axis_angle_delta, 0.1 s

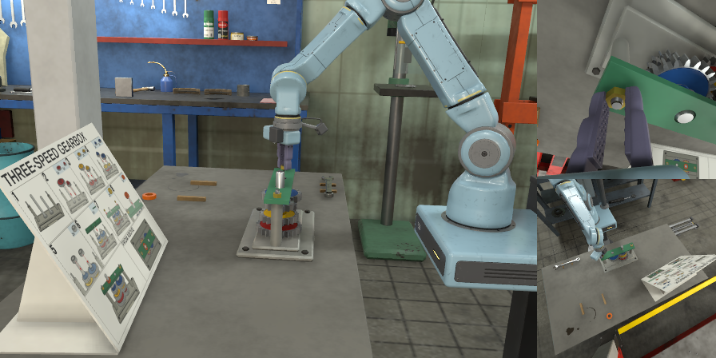R 524 -35 143, 0 1 -100, -61 80 1, 16. Base. Camera 494 1226 448, 6 -96 -26, -100 -6 2

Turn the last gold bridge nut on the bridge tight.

position: 0.4 0.1 0.0; rotation: -0.02 0.00 -1.00 28.0; gripper: 0.8
base: 0.0 0.0 0.0
